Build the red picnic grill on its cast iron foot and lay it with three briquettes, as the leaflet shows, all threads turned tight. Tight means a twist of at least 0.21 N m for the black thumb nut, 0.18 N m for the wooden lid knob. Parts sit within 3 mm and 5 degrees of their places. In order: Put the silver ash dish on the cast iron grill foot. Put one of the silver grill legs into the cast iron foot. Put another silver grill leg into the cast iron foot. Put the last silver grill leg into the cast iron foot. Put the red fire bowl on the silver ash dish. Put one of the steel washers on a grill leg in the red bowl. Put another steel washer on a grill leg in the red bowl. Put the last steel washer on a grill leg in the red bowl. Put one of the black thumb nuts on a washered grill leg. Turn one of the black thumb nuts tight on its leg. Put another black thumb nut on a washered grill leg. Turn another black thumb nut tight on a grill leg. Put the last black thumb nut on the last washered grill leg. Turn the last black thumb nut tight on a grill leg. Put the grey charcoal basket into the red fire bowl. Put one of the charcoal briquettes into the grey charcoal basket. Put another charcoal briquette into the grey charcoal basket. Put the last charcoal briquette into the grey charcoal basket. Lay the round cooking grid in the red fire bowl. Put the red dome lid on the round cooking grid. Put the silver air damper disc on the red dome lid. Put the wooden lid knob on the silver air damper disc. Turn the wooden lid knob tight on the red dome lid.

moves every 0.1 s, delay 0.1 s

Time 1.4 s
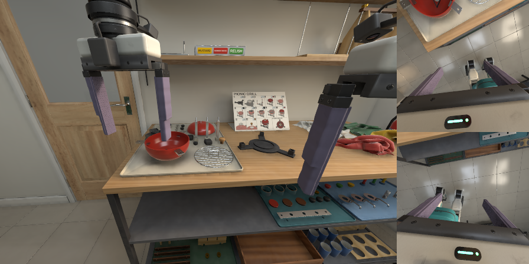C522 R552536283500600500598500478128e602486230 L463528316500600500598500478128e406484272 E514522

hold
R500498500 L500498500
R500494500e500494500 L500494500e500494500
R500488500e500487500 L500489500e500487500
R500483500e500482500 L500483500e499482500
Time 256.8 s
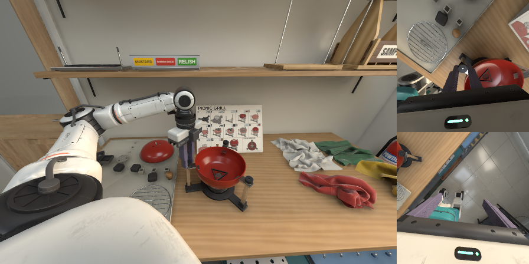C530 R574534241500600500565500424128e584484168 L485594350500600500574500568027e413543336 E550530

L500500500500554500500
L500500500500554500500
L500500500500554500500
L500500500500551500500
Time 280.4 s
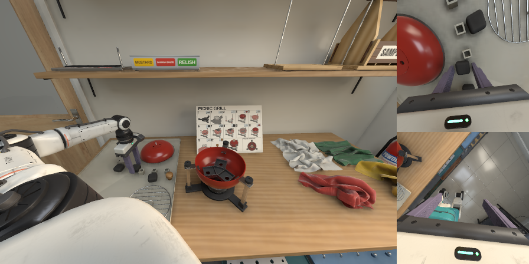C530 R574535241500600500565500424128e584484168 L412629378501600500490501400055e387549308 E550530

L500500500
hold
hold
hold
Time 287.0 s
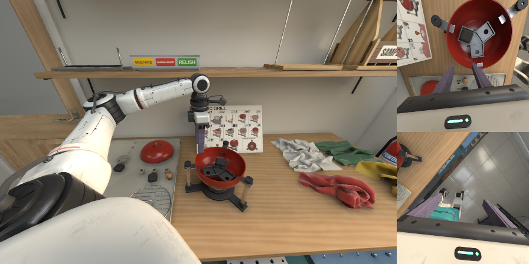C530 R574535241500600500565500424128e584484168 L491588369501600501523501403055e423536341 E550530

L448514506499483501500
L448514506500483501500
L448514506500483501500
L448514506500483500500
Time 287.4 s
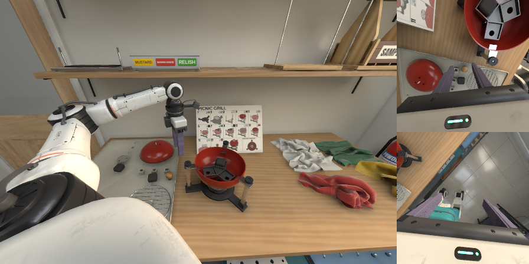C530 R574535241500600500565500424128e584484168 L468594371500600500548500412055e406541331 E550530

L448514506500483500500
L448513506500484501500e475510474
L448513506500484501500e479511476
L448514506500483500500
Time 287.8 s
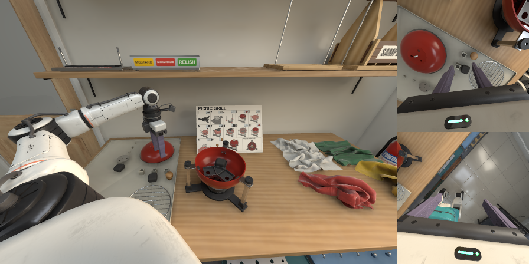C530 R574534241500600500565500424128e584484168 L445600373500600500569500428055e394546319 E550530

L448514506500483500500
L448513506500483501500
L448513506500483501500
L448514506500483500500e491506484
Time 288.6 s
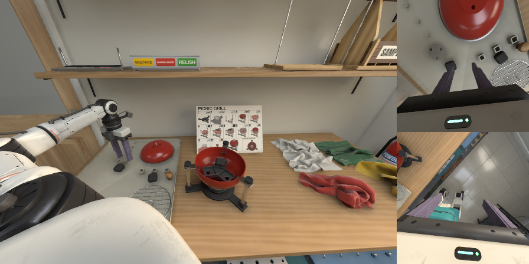C530 R574535241500600500565500424128e584484168 L398613378500600500596499473055e385550304 E550530

L471517503501489501500
L483513502500493500500
L493507501500496500500
L499502501
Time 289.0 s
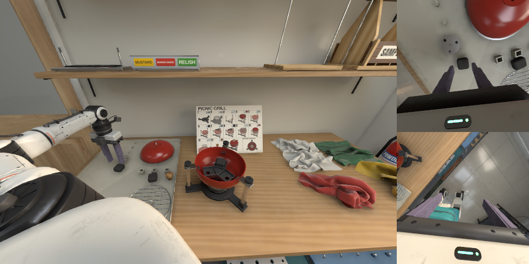C530 R574535241500600500565500424128e584484168 L389619379501600500599499485055e385550304 E550530

hold
hold
L501510500
L501521499
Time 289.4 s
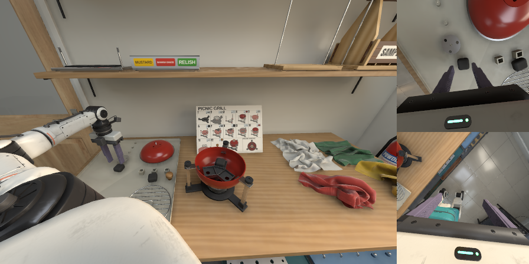C530 R574535241500600500565500424128e584484168 L389621379500600500599500485055e385551304 E550530

L501523499
L500519499500501500500
L500511500
L501503500
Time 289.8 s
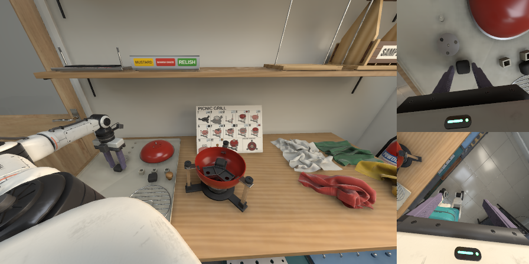C530 R574535241500600500565500424128e584484168 L390629379500600500599500484055e385552304 E550530

hold
L500499500500500500483
hold
L500500500
hold
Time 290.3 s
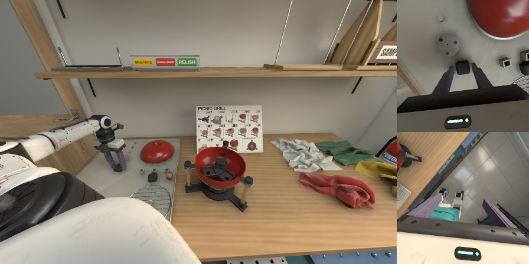C530 R574535241500600500565500424128e584484168 L390629379500600500599500484055e385551304 E550530

hold
hold
L500498500
L501489500500500500495
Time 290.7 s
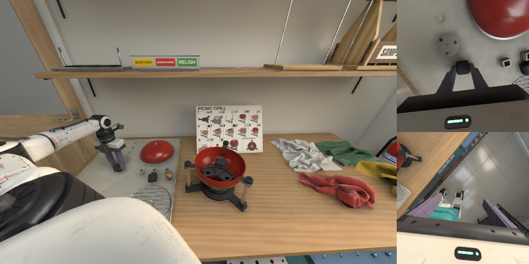C530 R574535241500600500565500424128e584484168 L390628379500600500599500484042e385551304 E550530

L505480499500501500500
L521477498500504500500e499499498
L538478498500506500500e501499502
L547480498500506500500e504497509
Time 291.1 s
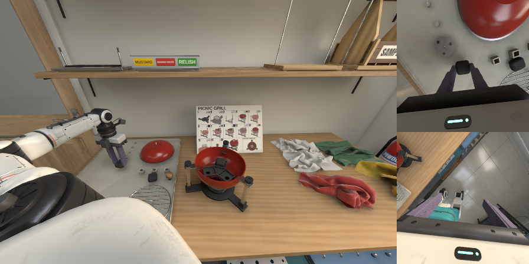C530 R574534241500600500565500424128e584484168 L399619378500600501598500479042e385550304 E550530

L550482498499506500500e506496512
L551483498499506500500e508497515
L551483497500506499500e509497516
L551482497500507499500e511496518
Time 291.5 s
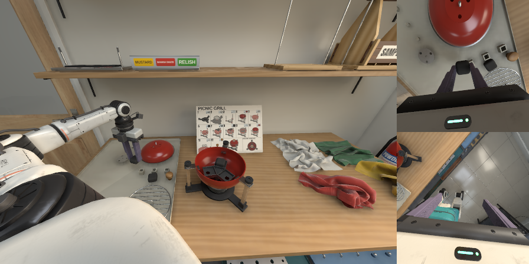C530 R574534241500600500565500424128e584484168 L422611377499600501595501470042e388549310 E550530

L550483497500507499500e513495520
L551483496500506499500e516493523
L551482494499506500500e518494523
L550482492499506500500
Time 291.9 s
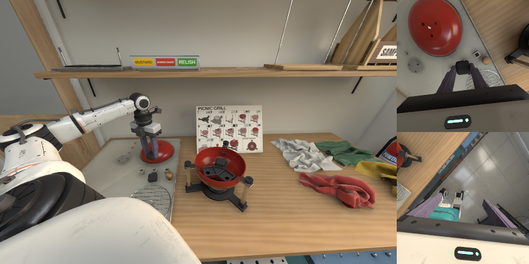C530 R574535241500600500565500424128e584484168 L444603376499600500592501461042e395546320 E550530

L549482491500507499500
L549483489500507499500
L549483487500506500500
L548483485500506500500
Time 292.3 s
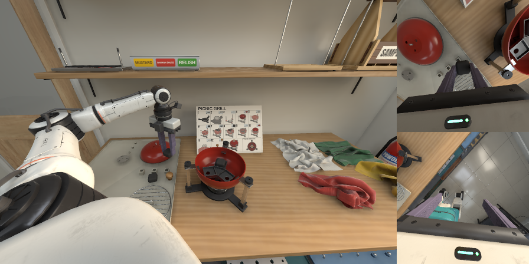C530 R574535241500600500565500424128e584484168 L469595370499600501587501451042e405542330 E550530

L548483483500507499500
L547482482499506499500
L547482481499506500500
L547482480500506500500
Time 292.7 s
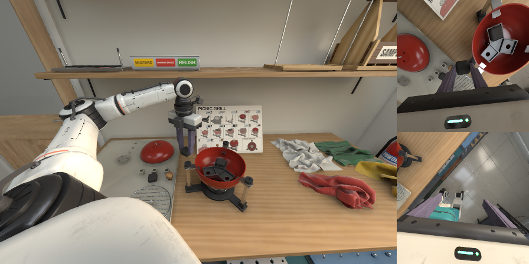C530 R574535241500600500565500424128e584484168 L488588363499600500582501443042e419536339 E550530

L546483479500507499500
L547485479500507499500
L547490480500507499500e539485509
L546503480500508500500e540489507
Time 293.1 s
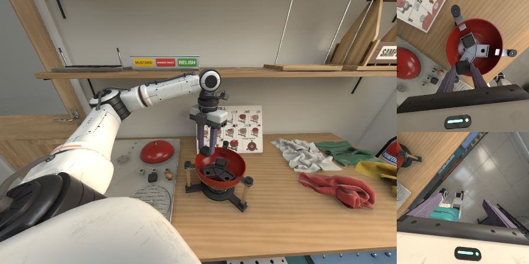C530 R574535241500600500565500424128e584484168 L509581354500600500576501435042e437530345 E550530

L543517483500509500500e535496505
L532531487500508499500
L521539492500507499500
L511535496500506499500
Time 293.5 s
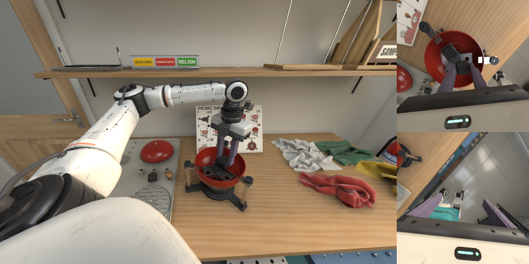C530 R574534241500600500565500424128e584484168 L524593348499600500567501426042e450531347 E550530

L505524499
L501512500500501499500
hold
hold
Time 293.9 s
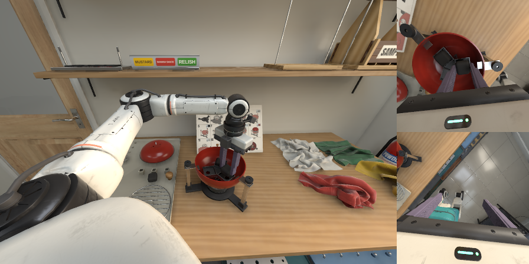C530 R574534241500600500565500424128e584484168 L525600348500600501565500424042e450533347 E550530

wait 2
L500502500
L500504499500501500500
L499506499
L499506500
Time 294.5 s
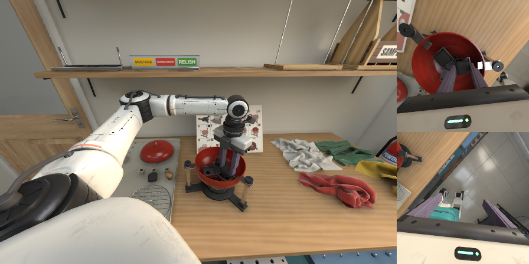C530 R574534241500600500565500424128e584484168 L525601348500600501564500423042e450534347 E550530

L500505500
L500505500
L500506500
L500506500
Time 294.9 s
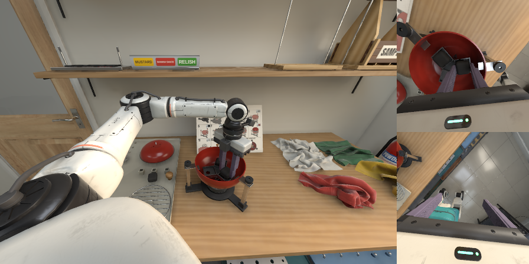C530 R574534241500600500565500424128e584484168 L525603348500600500564500423042e450535348 E550530

L500505500
L500505500
hold
L500501500
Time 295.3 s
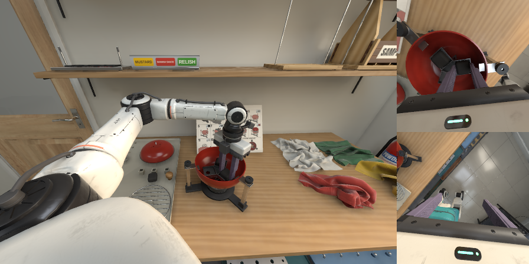C530 R574534241500600500565500424128e584484168 L525605348500600501564500423042e450536348 E550530

hold
hold
L500501500500500500510
hold
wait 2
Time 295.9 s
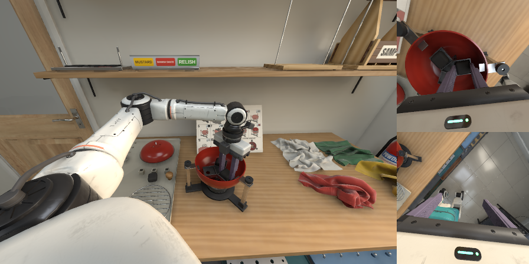C530 R574534241500600500565500424128e584484168 L525606348500600501564500423051e450536348 E550530

hold
hold
L500495500
L500485500500499500500
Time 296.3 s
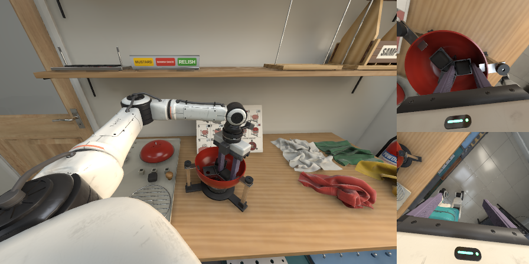C530 R574534241500600500565500424128e584484168 L525605348500600501564500423052e450536348 E550530

L498473501500495500503
L491462505500489501500e493485498
L480462510499485501500e484485497
L467475517500484500500
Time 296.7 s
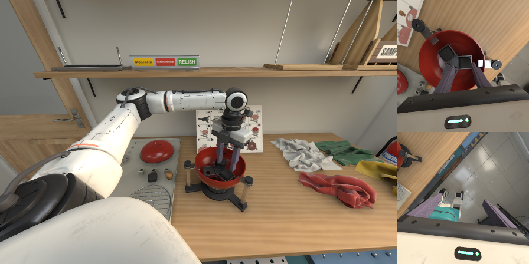C530 R574534241500600500565500424128e584484168 L520591350500600500575500434055e446531347 E550530

L457489523500485500500
L452499525500486500500
L451504523500486500500
L450505520500486501500
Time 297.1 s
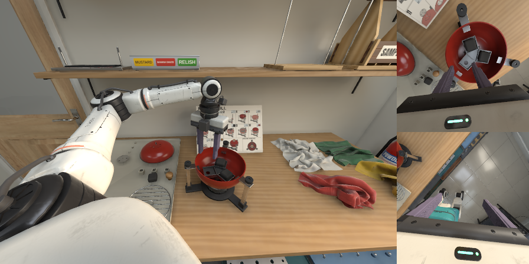C530 R574535241500600500565500424128e584484168 L500589360501600500588500452055e428534343 E550530

L449505516500486501500
L447505512500486501500
L446505507500487501500
L446505502500487500500
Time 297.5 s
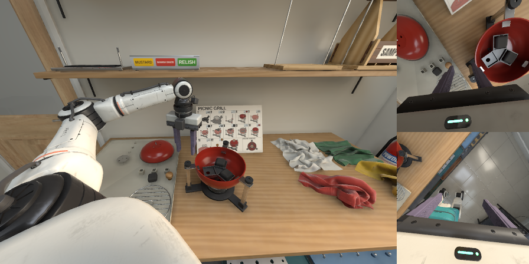C530 R574534241500600500565500424128e584484168 L476591365500600500596500472055e410540334 E550530

L447506499500486500500
L448510497500485501500e468517469
L450517496500485501500
L456527496500484500500
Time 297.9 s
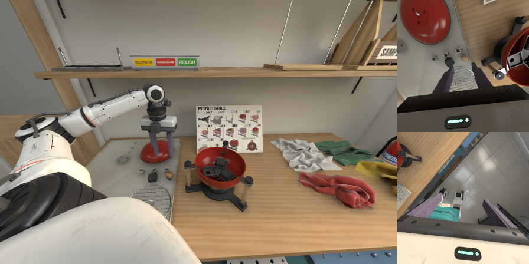C530 R574535241500600500565500424128e584484168 L453596364501600500600499495055e395547319 E550530

L463536498499484501500
L474542500500485501500
L484542500500487501500
L491532500500491500500e496503493
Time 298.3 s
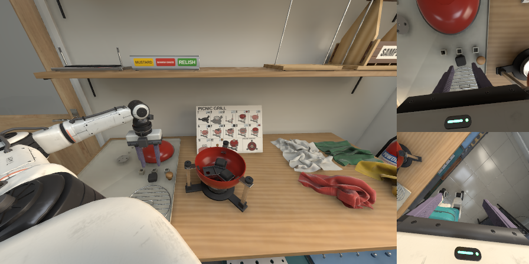C530 R574535241500600500565500424128e584484168 L441613363500600500598500518055e388549310 E550530

L496520501500495500500e498505496
L499509501e500501500
Le500500500
hold
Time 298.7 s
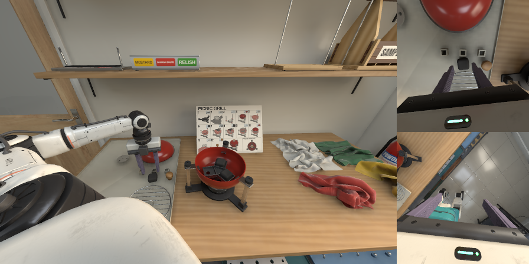C530 R574535241500600500565500424128e584484168 L439619363500600500598500522055e388550309 E550530

hold
L501510500
L501520499
L501523499
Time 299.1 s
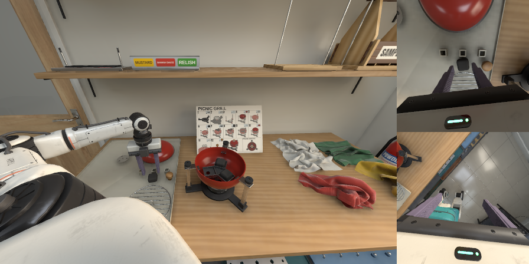C530 R574535241500600500565500424128e584484168 L440623363500600499598500522055e388550309 E550530

L500520500501500500483
L500511500
hold
hold
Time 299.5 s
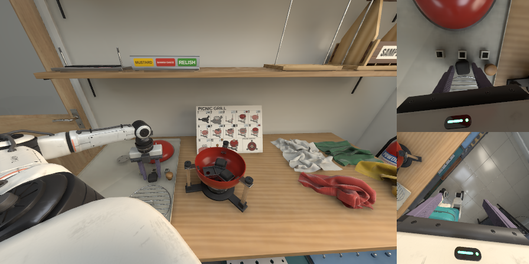C530 R574535241500600500565500424128e584484168 L440629363500600500598500522045e388550310 E550530

hold
L500500500
L500498500
L499491500500495500495
L497484498500489500500
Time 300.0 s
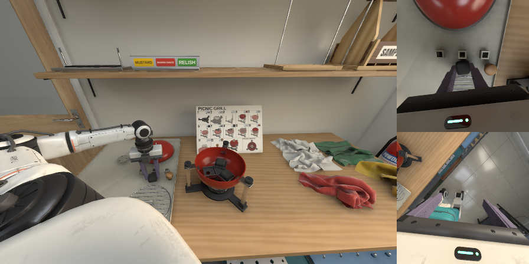C530 R574535241500600500565500424128e584484168 L440628363500600500597500523042e388550309 E550530

L489487493500479499500e493506486
L481494488500469500500e489508478
L476498485499465500500e489506476
L474500484499465500500e489506473
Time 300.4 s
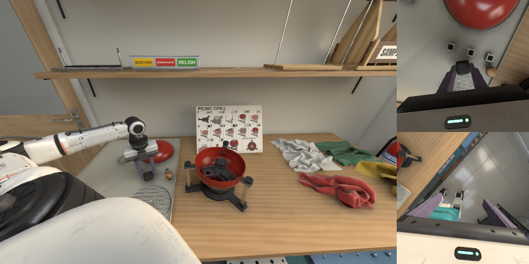C530 R574535241500600500565500424128e584484168 L434623359500600501582500557042e384552301 E550530

L474501484500465500500e490507471
L475501485500465500500e491506471
L474501484500465500500e493505472
L474501484500465501500e494505472
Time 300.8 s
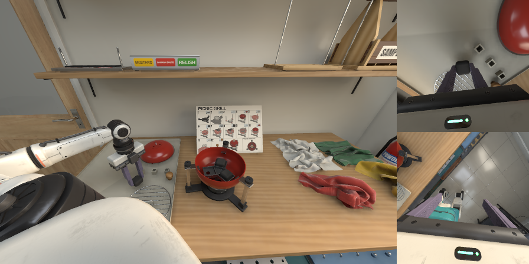C530 R574535241500600500565500424128e584484168 L422624352500600500540500592042e380555287 E550530

L475500485499465501500e495504474
L476500488499466500500e497505477
L478501491500466500500e498504480
L480501495500466500500e499504485
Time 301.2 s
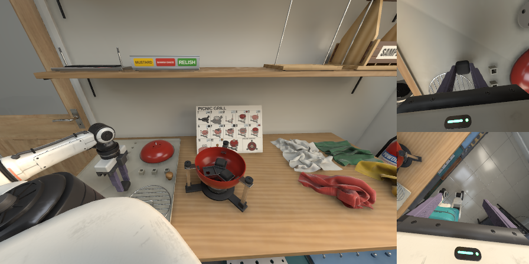C530 R574535241500600500565500424128e584484168 L410624345500600500480500598042e379557277 E550530

L480500502500469501500e500505493
L481500510500474501500e501504503
L484501527500485500500e503502521
L488501543
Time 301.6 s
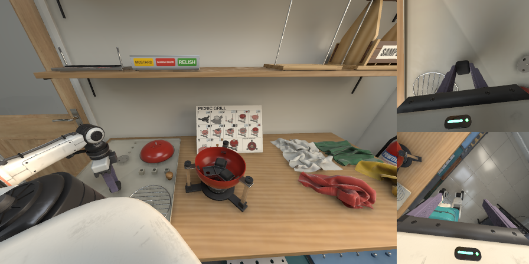C530 R574534241500600500565500424128e584484168 L402624348500600500446500584042e379559279 E550530

L493500549
L497500548
L498502538
L499505525
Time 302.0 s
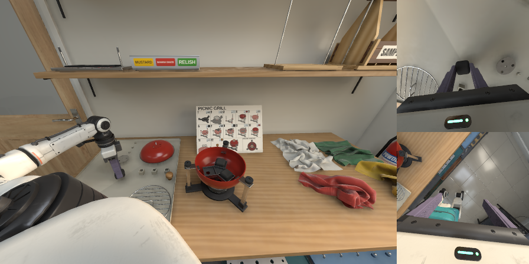C530 R574535241500600500565500424128e584484168 L399624368500600499445501584042e383556297 E550530

L500509513
L500511505
L500508501
hold
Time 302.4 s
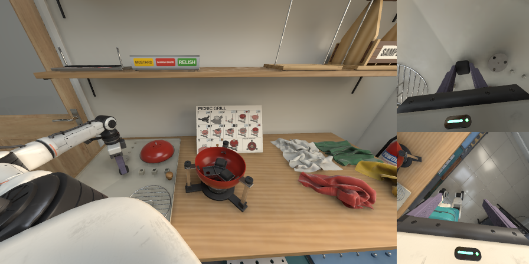C530 R574535241500600500565500424128e584484168 L399629374500600500445500584042e384556300 E550530

hold
hold
L500500500500499500513
hold
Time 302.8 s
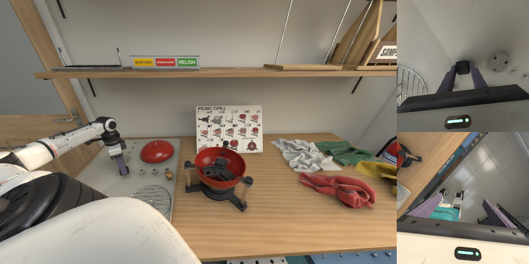C530 R574535241500600500565500424128e584484168 L399629374500600500445500584042e384556300 E550530

hold
hold
hold
hold
L500494500e500503498
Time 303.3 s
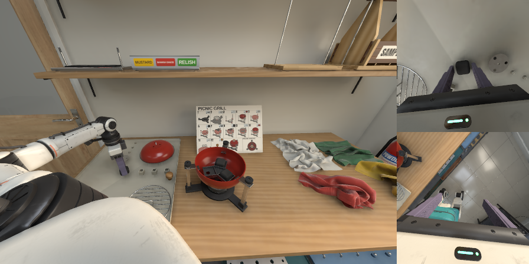C530 R574535241500600500565500424128e584484168 L399629374500600500445500583055e384556300 E550530

L500484500
L500478499
L500479499
L500485499
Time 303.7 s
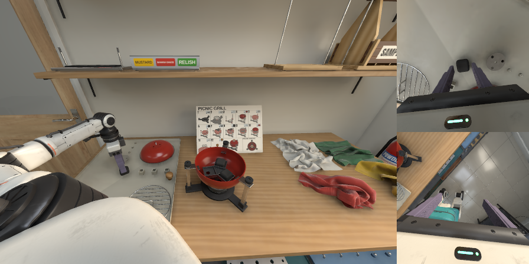C530 R574535241500600500565500424128e584484168 L399622373500600500445500583055e384555300 E550530

L501493500
hold
hold
hold
